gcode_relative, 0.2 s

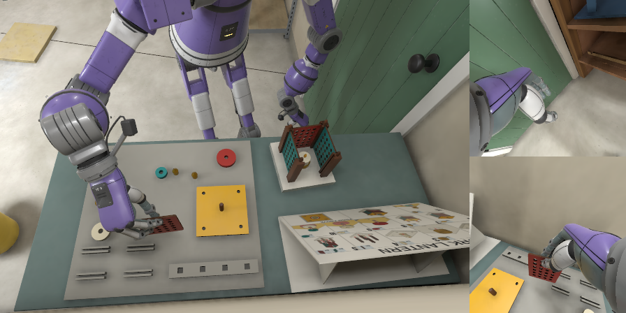R 492 -374 1032, 19 37 -91, 93 -35 5, 0, tips 15 39 124, 24 52 126, 6 53 125, -10 43 56. L 168 302 471, -6 -6 -100, -64 -77 8, 40, tips 15 -19 124, 21 -74 125, 4 -74 125, -12 -75 122. Base. Camera 682 -299 1572, -41 22 -89, 43 90 2

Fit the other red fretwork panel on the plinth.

T1 G91 G1 X0.5 Y44.3 Z14.2 A0.6 B0.1 C0.4 S0.0
T2 G91 G1 X0.0 Y0.0 Z0.0 A0.0 B0.0 C0.0 S40.2
